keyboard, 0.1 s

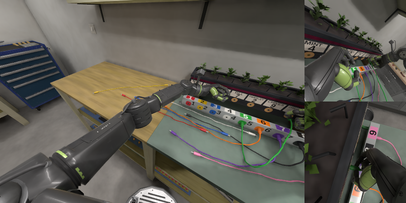R 647 392 307, -18 77 61, 66 55 -50, 0, tips 14 38 105, 18 60 108, 6 45 62, -10 43 56, -22 41 51. L 381 327 383, 71 22 -67, -69 1 -73, 9, tips 18 -30 107, 18 -63 107, 6 -44 74, -10 -40 66, -21 -39 60. Base. Camera 504, 0 67 74, 100 0 0

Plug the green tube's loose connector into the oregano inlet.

R> a2 f2 s3 thumb -3 -11 9 index -3 11 10 L> f1 w1 B 0 0 0.1
